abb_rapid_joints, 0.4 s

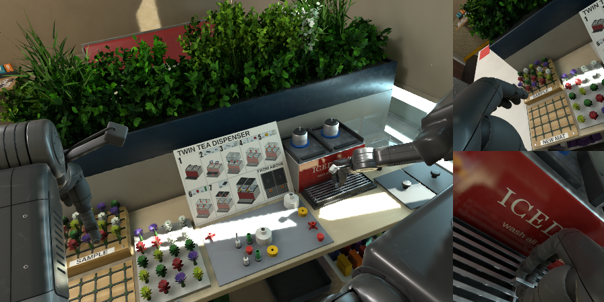R joints 61 59 -86 96 30 -55 78, 520 -351 840, 6 -2 -100, 95 -31 6, 4, tips 14 34 124, 24 52 126, 6 54 126, -10 43 56, -22 42 51. L joints 9 113 22 94 110 -81 12, 377 463 1313, 0 0 -100, -100 0 0, 96, tips 15 12 123, 21 -106 124, 4 -106 125, -13 -107 122, -28 -104 102. Torso joints 344. Base. Camera -88 405 1670, 74 -36 -56, -51 -85 -13
T_ROB_R: MoveAbsJ [60.9,59.3,-85.8,96.1,29.7,-54.6,77.9], vmax, fine, tool0;
T_ROB_R: g_MoveTo 3.5;
T_ROB_R: Set_thumb [13.8,34.2,124.3];
T_ROB_R: Set_index [23.9,51.6,125.6];
T_ROB_R: Set_middle [6.1,53.9,125.7];
T_ROB_R: Set_ring [-10.0,42.9,55.7];
T_ROB_R: Set_little [-21.7,41.5,51.0];
T_ROB_L: MoveAbsJ [9.4,113.2,22.0,93.5,110.1,-81.0,11.9], vmax, fine, tool0;
T_ROB_L: g_MoveTo 96.0;
T_ROB_L: Set_thumb [15.0,12.0,123.1];
T_ROB_L: Set_index [21.1,-105.6,124.2];
T_ROB_L: Set_middle [4.0,-106.2,125.3];
T_ROB_L: Set_ring [-12.6,-106.9,121.5];
T_ROB_L: Set_little [-28.1,-104.4,102.2];
Set_torso [344.1];
Set_base [0.0,0.0,0.0];

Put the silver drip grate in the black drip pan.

T_ROB_R: MoveAbsJ [61.0,59.4,-85.8,96.3,29.8,-54.6,77.8], vmax, fine, tool0;
T_ROB_R: g_MoveTo 10.9;
T_ROB_R: Set_thumb [13.7,30.4,124.2];
T_ROB_R: Set_index [23.8,55.2,125.4];
T_ROB_R: Set_middle [6.2,58.4,125.6];
T_ROB_R: Set_ring [-10.2,43.2,55.4];
T_ROB_R: Set_little [-21.3,41.5,51.1];
Set_base [0.0,-0.1,0.0];
